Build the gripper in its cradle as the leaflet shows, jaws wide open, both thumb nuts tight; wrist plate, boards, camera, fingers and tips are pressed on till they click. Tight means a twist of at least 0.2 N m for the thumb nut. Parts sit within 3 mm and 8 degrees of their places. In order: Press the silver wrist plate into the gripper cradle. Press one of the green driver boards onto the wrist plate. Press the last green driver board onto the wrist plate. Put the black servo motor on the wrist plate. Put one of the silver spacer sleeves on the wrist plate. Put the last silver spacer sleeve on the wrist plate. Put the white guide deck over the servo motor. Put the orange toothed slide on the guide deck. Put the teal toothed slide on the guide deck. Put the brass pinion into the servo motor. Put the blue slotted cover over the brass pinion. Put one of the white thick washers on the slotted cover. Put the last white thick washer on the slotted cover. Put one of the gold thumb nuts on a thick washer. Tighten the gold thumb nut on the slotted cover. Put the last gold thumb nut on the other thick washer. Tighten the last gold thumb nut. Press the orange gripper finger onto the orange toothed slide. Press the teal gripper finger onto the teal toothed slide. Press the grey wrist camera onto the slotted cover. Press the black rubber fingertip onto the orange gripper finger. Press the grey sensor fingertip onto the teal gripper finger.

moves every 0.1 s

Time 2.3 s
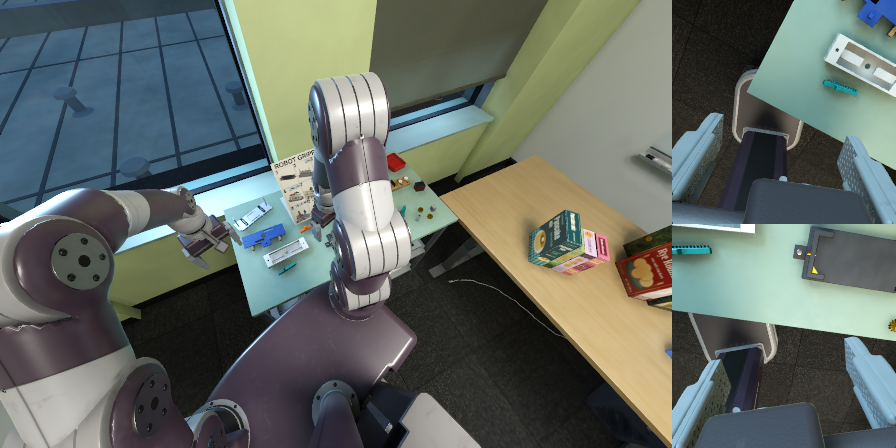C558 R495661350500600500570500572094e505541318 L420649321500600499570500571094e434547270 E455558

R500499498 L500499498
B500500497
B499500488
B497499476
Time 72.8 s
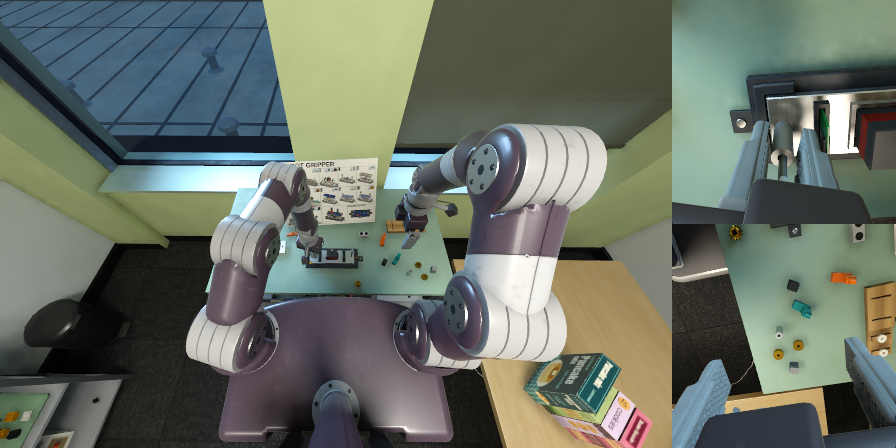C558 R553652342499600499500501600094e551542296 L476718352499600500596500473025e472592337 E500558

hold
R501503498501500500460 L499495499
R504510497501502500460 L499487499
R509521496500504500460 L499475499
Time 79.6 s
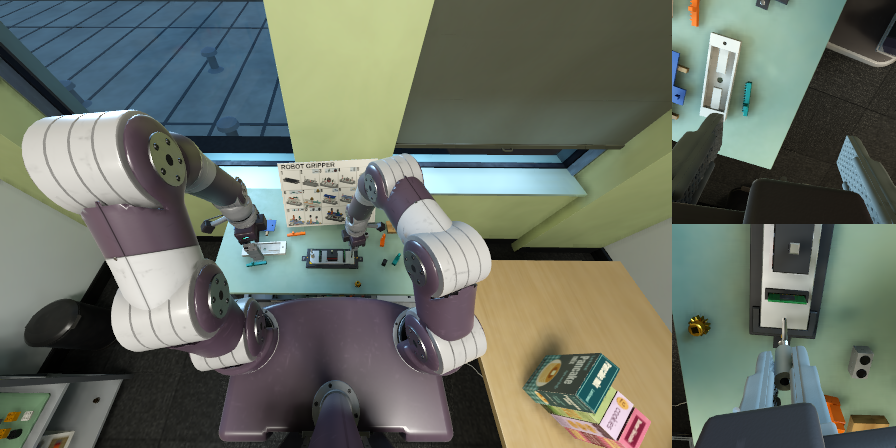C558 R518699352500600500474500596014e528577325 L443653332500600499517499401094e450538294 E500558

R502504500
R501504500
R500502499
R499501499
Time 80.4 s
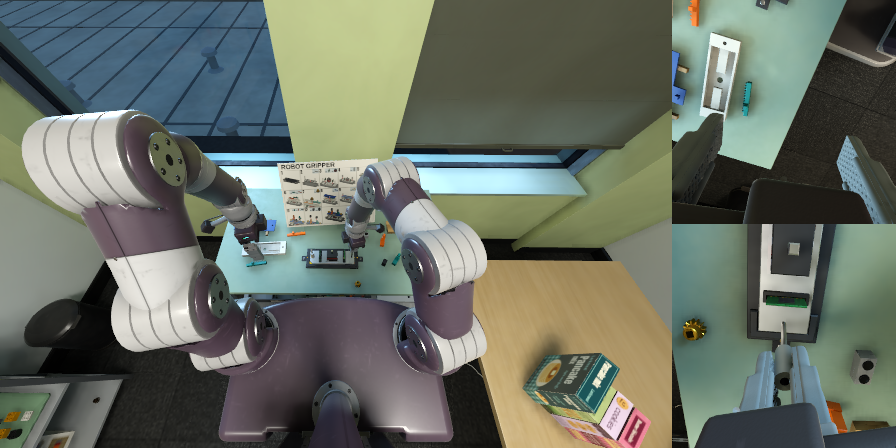C558 R518702352500600500474500596014e527580327 L443653332500600499517499401094e450538294 E500558

R501506499
R501503499
hold
hold
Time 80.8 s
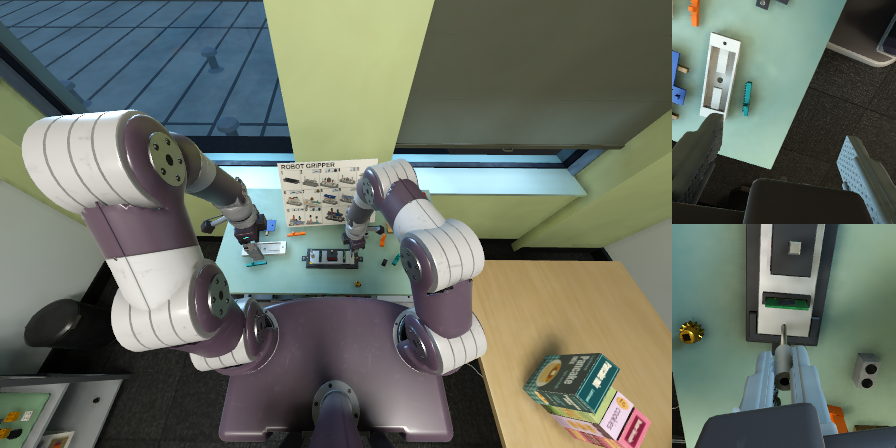C558 R518704352500600500474500596014e527582327 L443653332500600499517499401094e450538293 E500558

R500506499
R501513499
R501517500
R501519499
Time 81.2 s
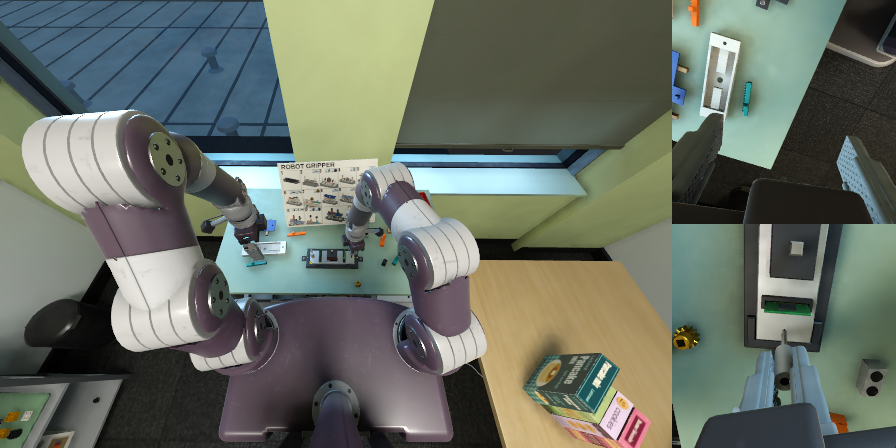C558 R518709352500600499474501596014e527586329 L443653332500600499517499401094e450538294 E500558

R501519499
R500519500
R500516500
R501513499
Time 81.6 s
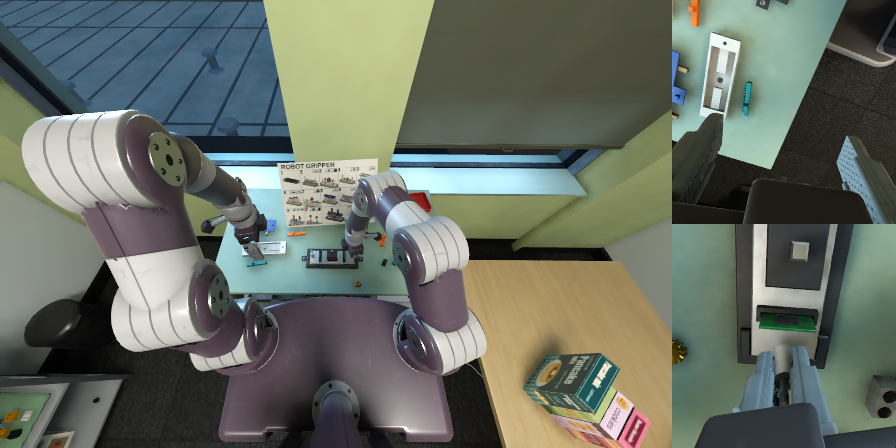C558 R518717352500600499474501596014e526594331 L443653332500600499517499401094e450538294 E500558

R501507499
hold
hold
R501501499500500501514
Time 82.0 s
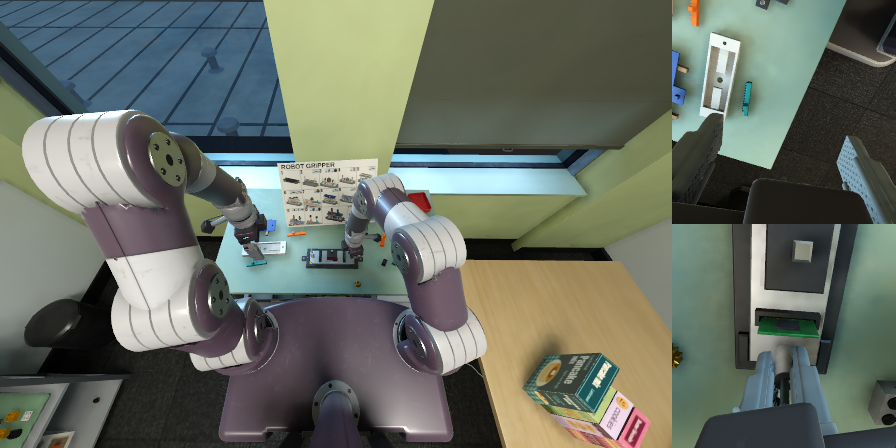C558 R518719352500600500474500596014e526595331 L443653332500600499517499401094e450538294 E500558

hold
R501501499500500500500
hold
hold
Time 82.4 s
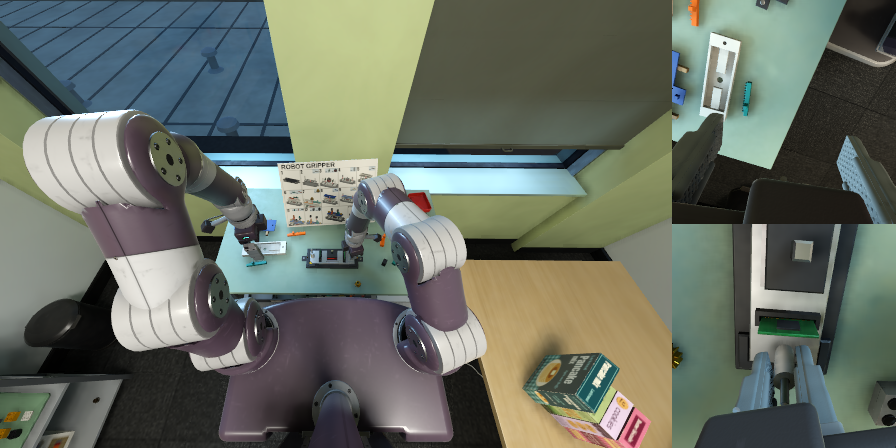C558 R518719352500600499474500596029e526596331 L443653332500600499517499401094e450538294 E500558

hold
R500494499 L499503501501500500486
R500486499 L496510505
R500474499 L492521511500501500500
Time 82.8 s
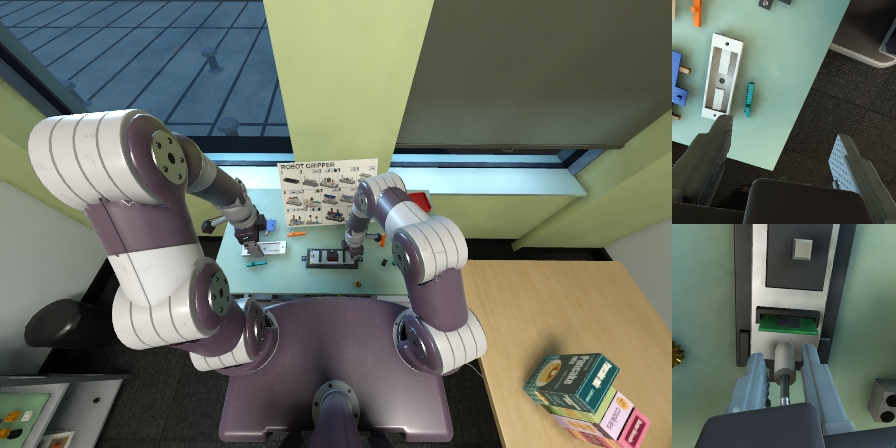C558 R518717352500600500474500596028e526593331 L442655333500600500517500401080e449539296 E500558

R500462500 L488533519500502500500
R506452498500501500500 L485543525500502501500
R518447494500503500500 L482551528500503501500
R528445491499506500500 L481554529501503501500
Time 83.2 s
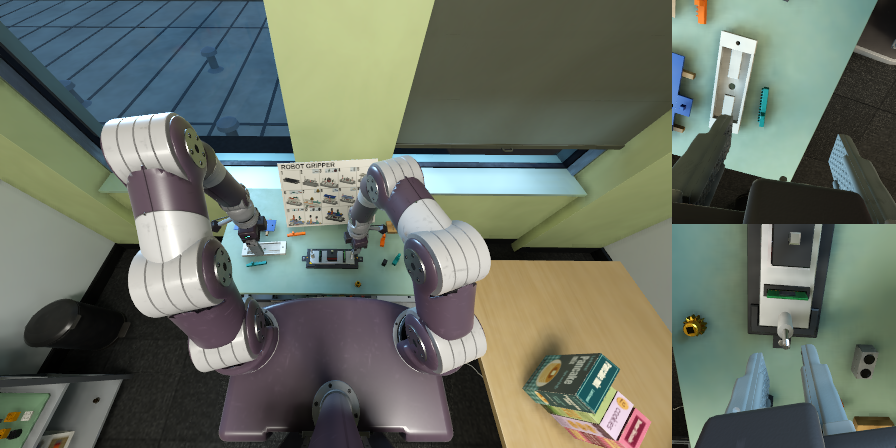C558 R521699351499600501475499597028e530576325 L436672343500600498513498401080e443552314 E500558

R534446489499508500500 L481555529502504500500
R537447488499508499540 L481555529502504501500
R538449487499509499540 L482555528501503501500
R538451488499509499540 L484549525501502501500
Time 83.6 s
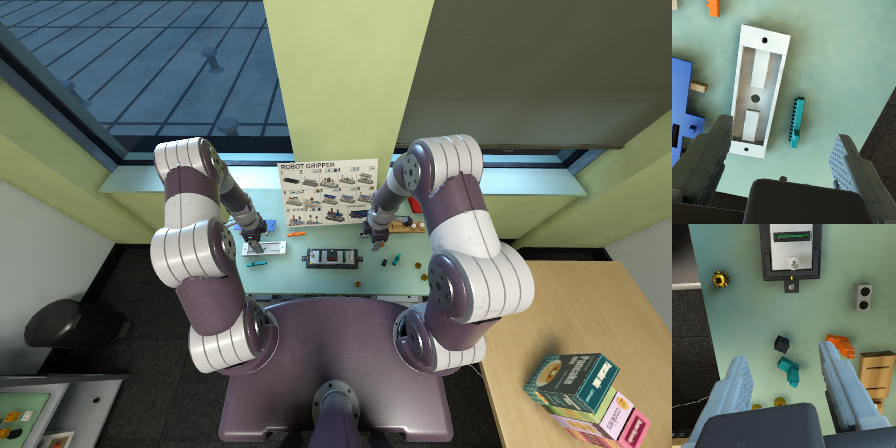C558 R535676347499600501487499599069e542557313 L428696356500600498508498400080e436574330 E500558

R538452488499508499525 L487543520502502501500
R534456489499507499500 L491533514
R529464490499505499500 L496522507
R523473492499504499500 L499513503
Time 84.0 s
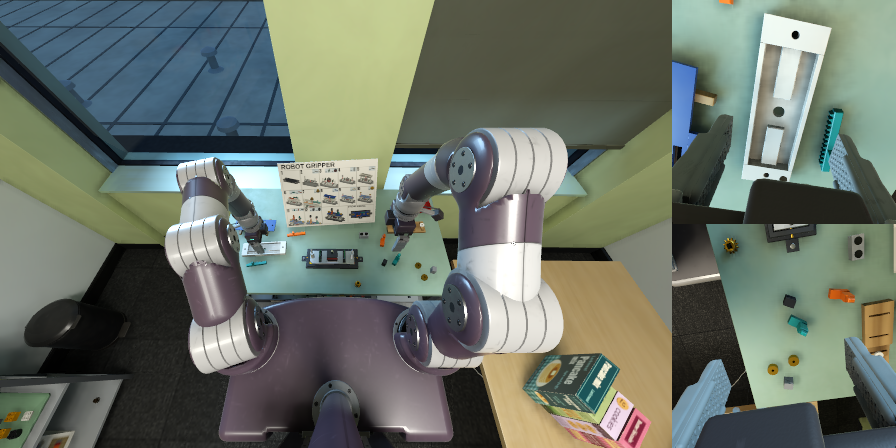C558 R549658343499600501497499600094e550545299 L424711362500600499506499400080e432589336 E500558

R516481494 L500505500501501500500
R510489497
R505495498
L500499500
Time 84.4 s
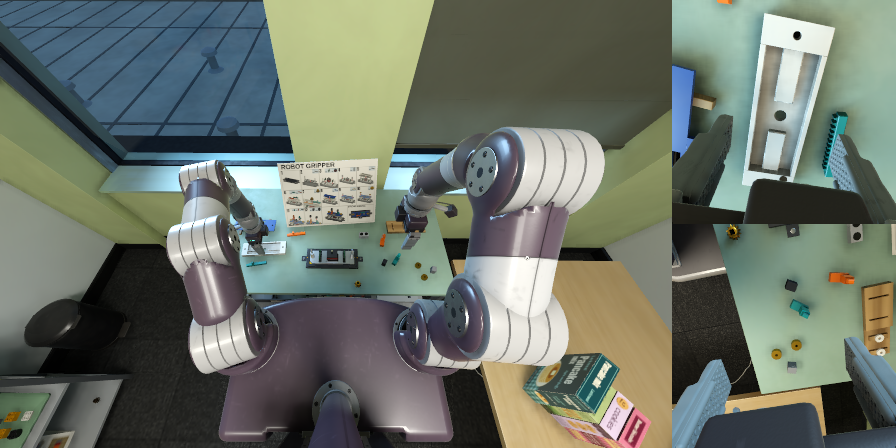C558 R554653342500600500499500600094e551543296 L424713362500600499506499400080e432591336 E500558

hold
hold
L497507499
L493516500
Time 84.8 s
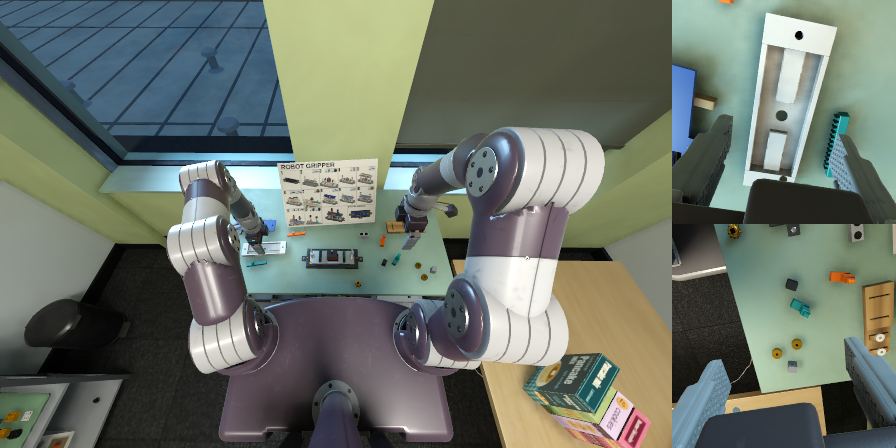C558 R554653342500600500499500600094e551543296 L424714362500600500506500400080e432592336 E500558

L494527500
Re500501501 L497532500e496530508
L499527500
L500518499
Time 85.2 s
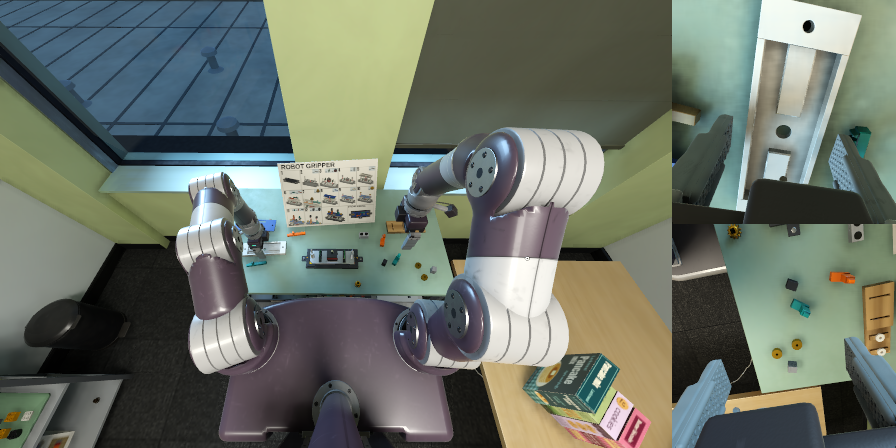C558 R554653342500600500499500600094e551543295 L422726362500600499506499400080e430603338 E500558

L501509499
hold
hold
L500498499500500500460
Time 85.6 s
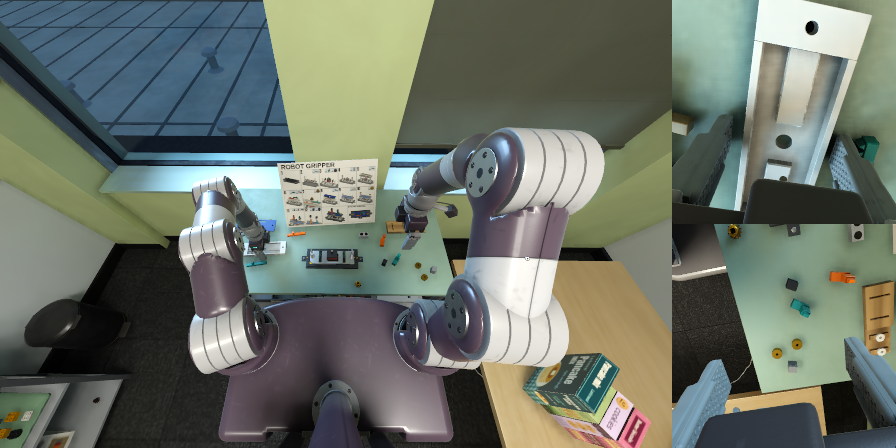C558 R554653342500600500499500600094e551543296 L422728363500600499506499400080e430606339 E500558

L500499499500500500460
R500499499 L500499500500500500460
L501499499500500500490
L501499499500500500490
L500499499500500500490
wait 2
